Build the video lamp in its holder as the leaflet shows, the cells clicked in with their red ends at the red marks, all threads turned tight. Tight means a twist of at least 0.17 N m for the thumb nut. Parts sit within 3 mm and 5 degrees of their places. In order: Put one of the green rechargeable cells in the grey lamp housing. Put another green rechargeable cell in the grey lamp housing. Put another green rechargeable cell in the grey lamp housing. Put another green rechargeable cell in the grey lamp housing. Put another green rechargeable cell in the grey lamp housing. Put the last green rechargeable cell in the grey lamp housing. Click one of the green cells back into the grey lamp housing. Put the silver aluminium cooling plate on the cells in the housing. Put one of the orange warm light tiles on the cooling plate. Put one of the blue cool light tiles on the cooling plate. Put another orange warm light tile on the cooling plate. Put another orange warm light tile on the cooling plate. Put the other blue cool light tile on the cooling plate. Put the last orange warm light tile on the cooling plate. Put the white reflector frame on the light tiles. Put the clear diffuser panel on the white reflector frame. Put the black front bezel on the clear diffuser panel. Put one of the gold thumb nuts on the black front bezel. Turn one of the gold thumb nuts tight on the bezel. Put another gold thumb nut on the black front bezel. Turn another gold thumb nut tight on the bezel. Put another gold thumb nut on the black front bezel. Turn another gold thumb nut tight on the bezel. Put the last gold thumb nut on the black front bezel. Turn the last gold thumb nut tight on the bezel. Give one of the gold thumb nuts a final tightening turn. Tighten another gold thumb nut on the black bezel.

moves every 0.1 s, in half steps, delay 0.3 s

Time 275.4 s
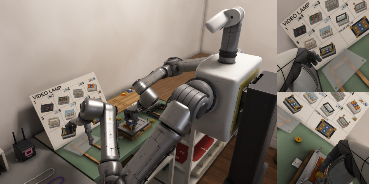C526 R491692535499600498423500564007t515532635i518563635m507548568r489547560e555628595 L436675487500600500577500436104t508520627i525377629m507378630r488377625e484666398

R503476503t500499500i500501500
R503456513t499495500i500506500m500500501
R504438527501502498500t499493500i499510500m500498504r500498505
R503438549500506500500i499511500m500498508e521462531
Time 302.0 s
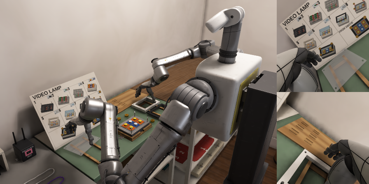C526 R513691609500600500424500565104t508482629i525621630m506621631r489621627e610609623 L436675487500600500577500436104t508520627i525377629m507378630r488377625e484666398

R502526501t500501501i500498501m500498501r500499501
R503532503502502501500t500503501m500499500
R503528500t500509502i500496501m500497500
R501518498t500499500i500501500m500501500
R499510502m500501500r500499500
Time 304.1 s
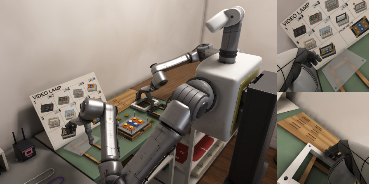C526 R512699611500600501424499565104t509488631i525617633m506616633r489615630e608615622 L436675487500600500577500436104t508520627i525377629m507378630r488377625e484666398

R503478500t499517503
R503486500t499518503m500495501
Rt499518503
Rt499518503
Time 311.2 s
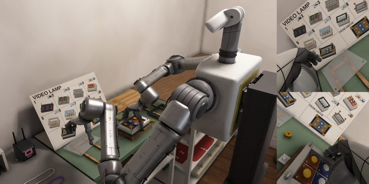C526 R493694544500600501423499564104t508486631i525618633m507616634r489616631e559626599 L435675489500600500578500438104t508520627i525377629m507378630r488377625e483667402

R518472523t500496497i500505496m500505497r500505497 L487566575502482504500
R534454544t499491496i500509494m500509495r500509494 L492548550502488504500
R551440569t499491497m500508495r500509494 L498526527
R571434596r500506495 L502508510502498501500
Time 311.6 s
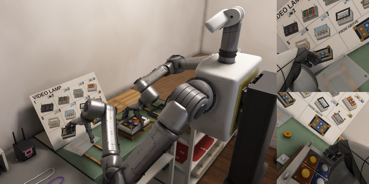C526 R494692545501600501423500564104t508485630i525618632m507617632r489617630e561625602 L431689506500600500586500448104t508520628i525377629m507378630r488376625e484674419

R584440618t500498499e636436578 L504500501
R591454628498500499500
R594472634
R595488632498500499500
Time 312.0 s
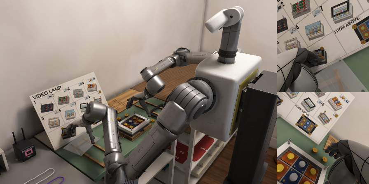C526 R505680562500600501423499564104t507475627i525627626m507626627r489627623e581612616 L429694512498600501588502452104t508520628i525377629m507378630r488376625e486675422

R591496628
R587498623500500500500
R575498607
R560498584
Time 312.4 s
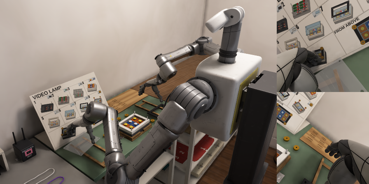C526 R525675590500600500423500564104t507476626i525627626m507626626r489627622e617600624 L430694512498600501588502452104t508520628i525377629m507378630r488376625e486675422

R539498556500500500500
R521498528
R509498511
hold
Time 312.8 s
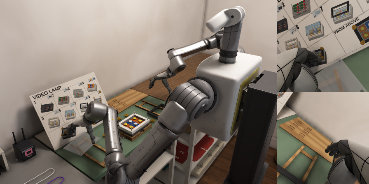C526 R539675612500600500423500563104t507476626i525627626m507626626r489627622e637592621 L430694512498600501588502452104t508520628i525377629m507378630r488376625e486675422

hold
hold
hold
L500498497
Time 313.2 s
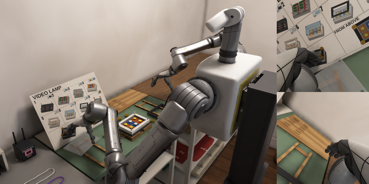C526 R541675615500600500423500563104t507476626i525627626m507626626r489627622e639591621 L430694512498600501588502452104t508520628i525377629m507378630r488376625e486675422

R497498495 L498498496
hold
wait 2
R503498497 L501504496t500499500i500504502m500504502r500503502
L501512496t500498501i500505503r500504503
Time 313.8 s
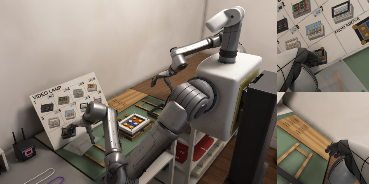C526 R540675614500600500423500563104t507476626i525627626m507626626r489627622e638591621 L429694511498600501588502452104t508520628i525377629m507378630r488376625e486675422

L501520496t500498501
L500526497500500500500t500498501i500499500m500499500e503502497
L500526497t500493502i499501500m500501500
L501522498t500498501m500500501
L507514495t500496501i500503501m500501500
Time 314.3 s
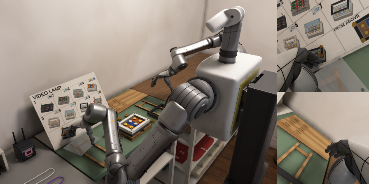C526 R541675614500600500423500563104t507476626i525627626m507626626r489627622e639591621 L430697511498600501588502452104t508519628i525382631m507381632r489380628e487676421

L511508493t499491502i500505502m500503500
L511506493t500501500i501499500m499500500
L511506493t499504499m500499500
Lt499505499i500499500
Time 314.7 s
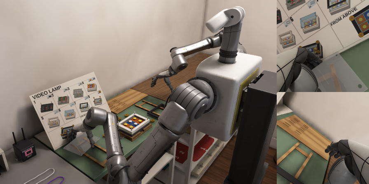C526 R541675614500600500423500563104t507476626i525627626m507626626r489627622e639591621 L430701511498600501588502452104t508514630i525383632m507382632r489380628e488677420

Lt500502499
hold
hold
Lt500496503i500505503m500503502r500504502
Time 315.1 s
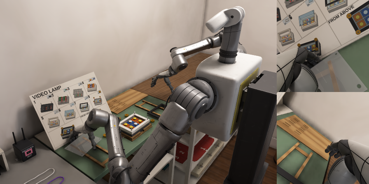C526 R541675614500600500423500563104t507476626i525627626m507626626r489627622e639591621 L432703510498600501588502452104t508516630i525381631m507381632r489380628e489678419

Li500506503m500504503r500506503
Lt501495503i500505502m500505503
Lt500491502i500507502m500501499r500501500
Lt500484503i500509503m500502499r500502501
Lt500482503i499510503m500502499r500503501
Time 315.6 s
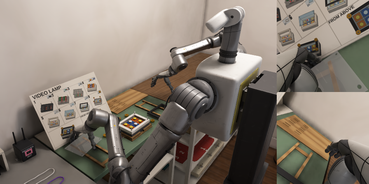C526 R541675614500600500423500563104t507476626i525627626m507626626r489627622e639591621 L432702510498600501588502452104t508516631i525383633m507384634r489384630e489677419

Lt500480503i499513503m500504500
L500498497t500480504i499514504m500505501r500505501
L500492497t499481504
L501480498t499481503
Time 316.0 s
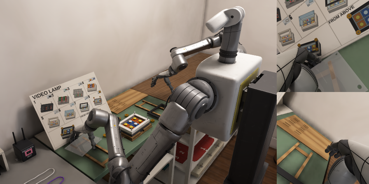C526 R541675614500600500423500563104t507476626i525627626m507626626r489627622e638591621 L432702510498600501588502452104t509512631i525384633m507385633r489384630e489678419

L501478498t499480503r500504501
Lt499479503i499512503m500503500r500503501
L501494498t499480503m500504500
Lt499482503i499514504m500505500r500505501
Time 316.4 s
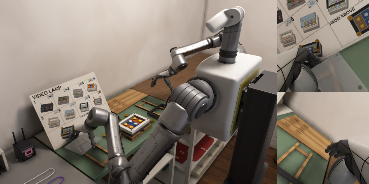C526 R541675614500600500423500563104t507476626i525627626m507626626r489627622e639591621 L432700510498600501588502452104t509512631i525384633m507385634r489384630e489677419

Lt499483503m500506501
L501490498t499482503i499515504
L501472498t499482503
L513446503t499481503i499514504r500504501
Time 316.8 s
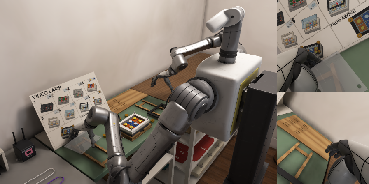C526 R541675614500600500423500563104t507476626i525627626m507626626r489627622e639591621 L432699510498600501588502452104t509512632i525383633m507385633r489384630e488677420

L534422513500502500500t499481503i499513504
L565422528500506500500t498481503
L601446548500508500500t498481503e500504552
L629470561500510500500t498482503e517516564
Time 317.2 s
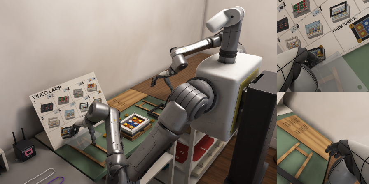C526 R541675614500600500423500563104t507476626i525627626m507626626r489627622e639591621 L435689511498600501587502452104t509512631i525384633m507385634r489384630e486675422

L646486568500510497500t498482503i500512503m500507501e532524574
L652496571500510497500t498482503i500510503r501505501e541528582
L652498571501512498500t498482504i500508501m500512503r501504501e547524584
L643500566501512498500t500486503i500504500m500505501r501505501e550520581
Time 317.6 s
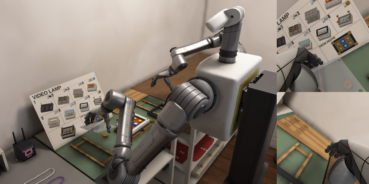C526 R541675614500600500423500563104t507476626i525627626m507626626r489627622e638591621 L459682523498600502584502446104t509510632i524395637m507384633r488382629e489679434

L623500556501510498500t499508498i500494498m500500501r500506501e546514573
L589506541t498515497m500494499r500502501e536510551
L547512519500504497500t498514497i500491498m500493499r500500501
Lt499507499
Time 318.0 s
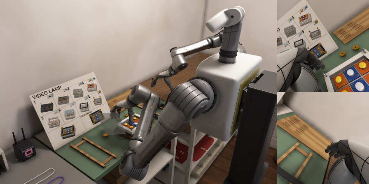C526 R541675614500600500423500563104t507476626i525627626m507626626r489627622e638591621 L489682538498600502580503440084t511496636i524399637m507394636r489387630e499683450

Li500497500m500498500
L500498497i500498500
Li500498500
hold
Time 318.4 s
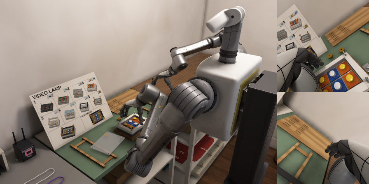C526 R541675614500600500423500563104t507476626i525627626m507626626r489627622e638591621 L494683540499600502579502439104t509511633i525389635m507387635r489387631e501684453

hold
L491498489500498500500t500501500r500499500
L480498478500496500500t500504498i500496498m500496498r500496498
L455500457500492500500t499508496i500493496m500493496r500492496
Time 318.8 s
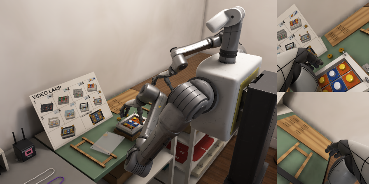C526 R541675614500600500423500563104t507476626i525627626m507626626r489627622e638591621 L495683541499600502579502439104t509510633i525387635m507387635r489387631e502684453

L432504438500488500500t499508495i500491495m500491495r500492495
L414516422499484502500e478496421
L408528417499482502500i500497498e479494410
L411538420499484502500e488494409
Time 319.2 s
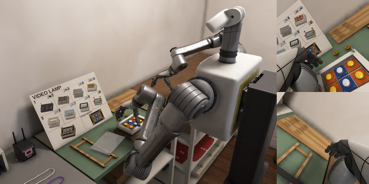C526 R541675614500600500423500563104t507476626i525627626m507626626r489627622e638591621 L486684533499600502582502443104t508518629i525381631m507380631r489379627e499684445

L421540429500486503500e496496418
L446532449500490503500e498496443
L470518470500494500500
L489508488500496500500
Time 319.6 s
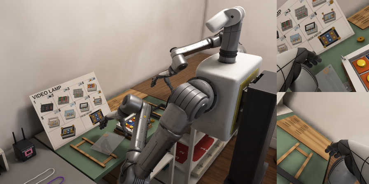C526 R541675614500600500423500563104t507476626i525627626m507626626r489627622e638591621 L467691516499600501588502453104t508520627i525378629m507377629r489377626e497683426

hold
hold
hold
L500506497t500498500i500502501m500502501r500502501
